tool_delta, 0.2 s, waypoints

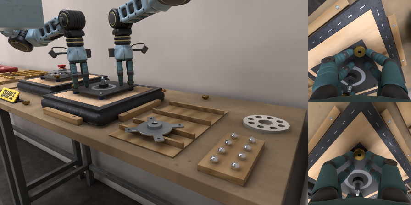R -113 167 825, 1 100 0, 20 0 -98, 24, tips 18 -20 131, 19 20 131, -19 20 131, -19 -20 131. L -278 168 808, 1 100 0, -39 0 92, 24, tips 19 20 131, 19 -21 131, -19 -20 131, -19 20 131. Base. Camera 255, -1 30 95, 100 3 0

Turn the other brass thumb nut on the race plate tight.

R502493500499500544482t500506500i500492499m500492500r500508500 L503494501500500543482t500494499i500509499m500508500r500492498 B500499500
